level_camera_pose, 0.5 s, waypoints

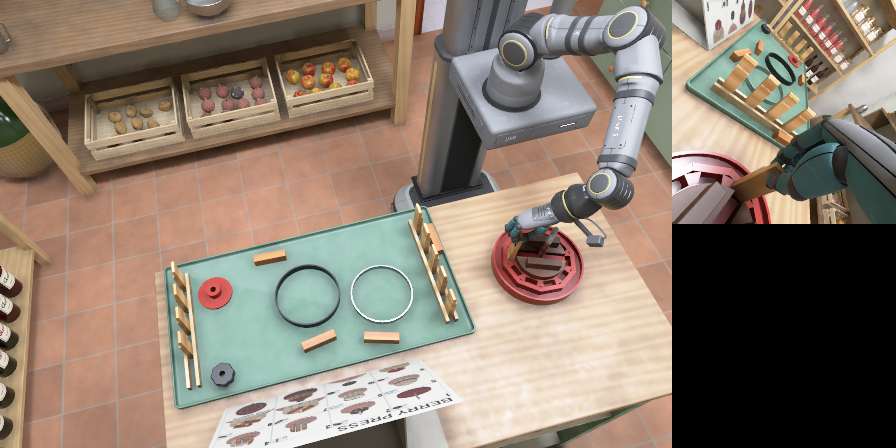R 345 1004 560, -4 100 3, -99 -4 10, 3, tips 13 34 104, 18 50 106, 3 50 106. Base. Camera 1128, -5 85 52, 100 5 0
R586751390496600503401496510003t500500500i500500500m500500500 B500500500

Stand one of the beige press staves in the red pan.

R586753390496600503401496510000t499506498i500495499m500496498
